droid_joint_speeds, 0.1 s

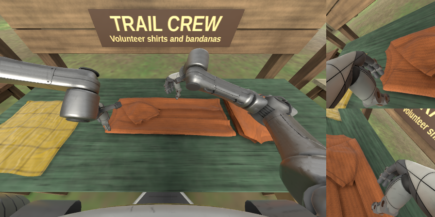R joints 58 41 -47 123 54 -86 45, 596 -51 922, -5 -2 -100, 81 59 -5, 50, tips 13 18 134, 25 84 135, 6 84 135, -11 84 131. L joints 91 75 -89 143 -117 91 -59, 424 257 897, -4 -2 -100, -84 -53 4, 50, tips 13 -18 134, 25 -83 136, 7 -84 136, -11 -85 131. Torso joints 623. Base. Head 0 48. Camera 134 1 1320, 67 0 -75, 0 -100 0

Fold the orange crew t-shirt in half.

[0.15, -0.26, -0.11, -0.28, 0.02, 0.25, -0.41, 0.52, 0.000, 0.000, 0.000, 0.000, 0.000, 0.000, 0.000, 0.000, 0.000, 0.000, 0.000, 0.000, -0.02, -0.15, 0.00, -0.07, 0.03, 0.30, 0.44, 0.52, 0.000, 0.000, 0.000, 0.000, 0.000, 0.000, 0.000, 0.000, 0.000, 0.000, 0.000, 0.000, 0.001, 0.000, 0.000, 0.00, 0.00, 0.00]
